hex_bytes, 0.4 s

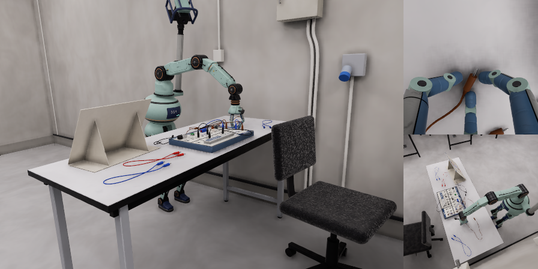R 213 410 1924, -1 100 0, -100 -1 8, 29, tips 0 -23 146, 19 11 146, -20 12 146. Base. Camera 1174, -1 23 97, 100 3 0

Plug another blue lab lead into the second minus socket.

801803701800800800CB28008008007F37FD7FF80C7FA7FC800800800
